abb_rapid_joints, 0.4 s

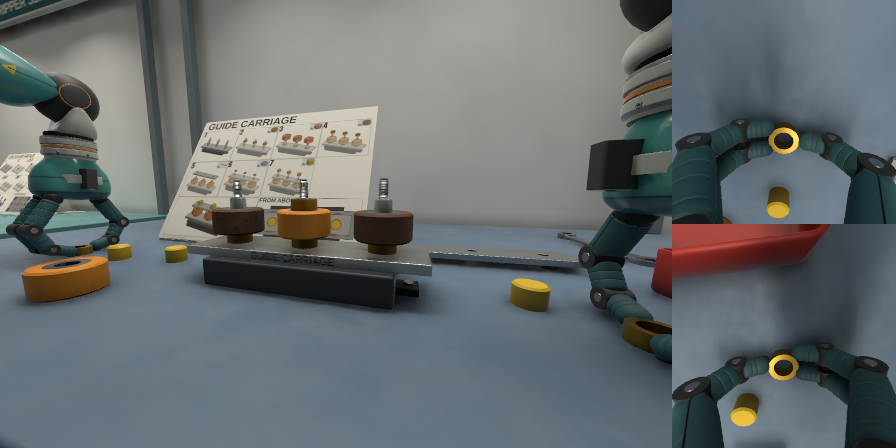R joints 114 69 -79 130 -81 83 85, 379 -140 1, -5 0 -100, -100 -1 5, 22, tips 0 -22 130, 12 15 131, -12 18 131. L joints 99 110 -83 98 -75 79 11, 429 521 1, -5 0 -100, 100 1 -5, 23, tips 0 22 129, 12 -17 131, -12 -18 131. Torso joints 370. Base. Camera 182 25 102, 95 27 -14, 27 -96 0
T_ROB_R: MoveAbsJ [114.3,69.3,-79.4,130.0,-81.2,82.8,84.8], vmax, fine, tool0;
T_ROB_R: g_MoveTo 21.7;
T_ROB_R: Set_thumb [0.0,-22.2,129.5];
T_ROB_R: Set_index [11.5,15.2,130.8];
T_ROB_R: Set_middle [-11.5,18.1,131.4];
T_ROB_L: MoveAbsJ [99.0,109.9,-83.1,98.1,-75.0,78.7,10.9], vmax, fine, tool0;
T_ROB_L: g_MoveTo 22.8;
T_ROB_L: Set_thumb [0.0,22.3,129.5];
T_ROB_L: Set_index [11.5,-17.4,130.7];
T_ROB_L: Set_middle [-11.5,-17.7,131.0];
Set_torso [370.2];
Set_base [0.0,0.0,0.0];

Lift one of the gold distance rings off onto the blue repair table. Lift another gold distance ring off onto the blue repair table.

T_ROB_R: MoveAbsJ [116.7,70.2,-77.2,129.5,-77.3,85.1,84.2], vmax, fine, tool0;
T_ROB_R: g_MoveTo 53.4;
T_ROB_R: Set_thumb [0.0,-38.1,136.1];
T_ROB_R: Set_index [11.5,39.0,139.2];
T_ROB_R: Set_middle [-11.5,39.0,139.9];
T_ROB_L: MoveAbsJ [100.6,110.8,-80.6,98.0,-74.4,82.9,11.0], vmax, fine, tool0;
T_ROB_L: g_MoveTo 53.7;
T_ROB_L: Set_thumb [0.0,38.2,136.5];
T_ROB_L: Set_index [11.5,-39.3,140.1];
T_ROB_L: Set_middle [-11.5,-39.6,140.5];
